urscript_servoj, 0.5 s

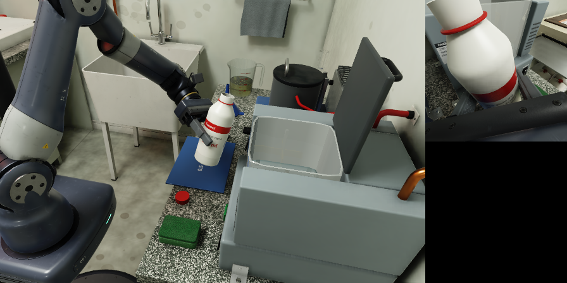R joints -62 39 92 -64 83 -69, 422 262 194, 71 -58 -41, -48 -82 32, 65. Torso joints 569. Camera 523 -347 646, -14 79 -60, 98 20 3
servoj([-1.0890, 0.6736, 1.6067, -1.1220, 1.4409, -1.2060])
rq_move(105)
set_torso([0.569])

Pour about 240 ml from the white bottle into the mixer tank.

servoj([-0.9198, 0.5401, 1.5162, -1.1141, 1.6533, -1.6977])
rq_move(127)
